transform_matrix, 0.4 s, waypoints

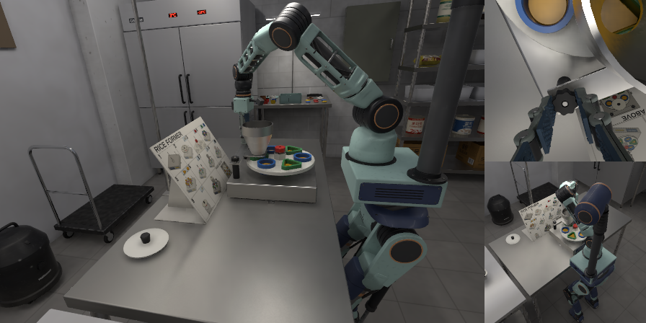R 491 -219 166, 1 0 -100, 12 99 0, 29. Base. Camera 257 839 502, 22 -90 -38, -98 -21 -6
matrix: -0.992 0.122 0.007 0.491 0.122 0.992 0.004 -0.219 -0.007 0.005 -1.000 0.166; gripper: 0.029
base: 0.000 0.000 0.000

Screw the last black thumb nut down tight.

matrix: -0.993 0.117 -0.003 0.490 0.117 0.993 0.004 -0.221 0.003 0.004 -1.000 0.166; gripper: 0.044
